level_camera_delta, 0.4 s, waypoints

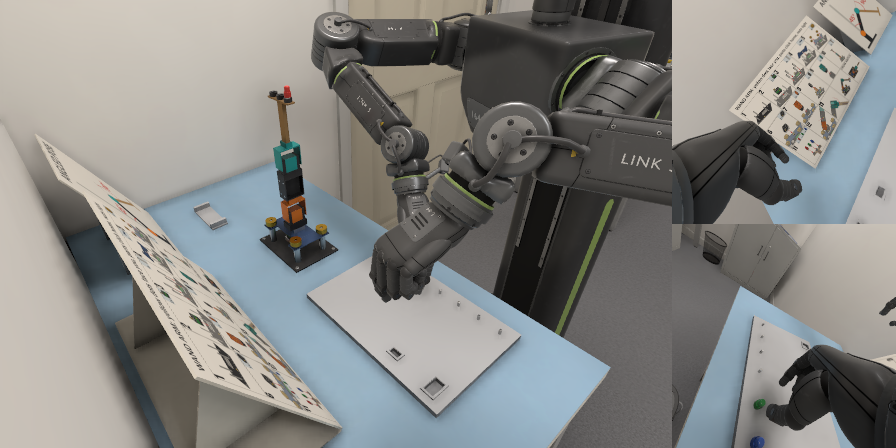R 140 494 598, 0 100 0, 16 0 -99, 15, tips 12 20 104, 13 59 105, 5 36 63, -8 34 56, -18 33 50. L 63 343 351, 0 100 0, 96 0 29, 14, tips 13 -21 105, 13 -58 105, 6 -36 62, -8 -34 56, -18 -33 50. Base. Camera 557, -2 57 82, 100 4 0

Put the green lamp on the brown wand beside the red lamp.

R500543500500500499499t500500500i500500500m500500500r500500500l500500499 L500500500500500500499t500500500i500500500m500500499r500500499l500500500
